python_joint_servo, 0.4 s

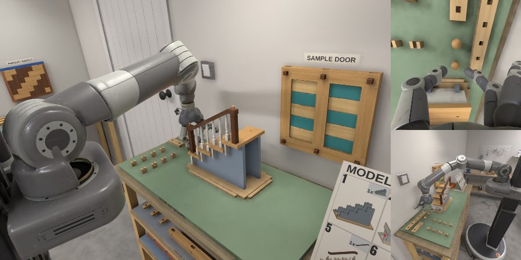R joints -16 78 50 62 139 -72 -104, 613 456 85, 5 2 -100, 98 19 5, 39, tips 0 -32 176, 30 123 158, 0 30 178, -30 124 157. Torso joints 881. Base. Camera 93 -557 647, 43 81 -41, 86 -50 -11
arm.servo_j([-0.283, 1.367, 0.880, 1.077, 2.431, -1.252, -1.813])
arm.gripper.move(0.039)
arm.move_thumb(0.000, -0.032, 0.176)
arm.move_index(0.030, 0.123, 0.158)
arm.move_middle(0.000, 0.030, 0.178)
arm.move_ring(-0.030, 0.124, 0.157)
torso.move(0.881)
base.move(0.000, 0.000, 0.000)

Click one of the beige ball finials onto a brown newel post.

arm.servo_j([-0.283, 1.368, 0.878, 1.079, 2.425, -1.246, -1.812])
arm.move_index(0.030, 0.126, 0.156)
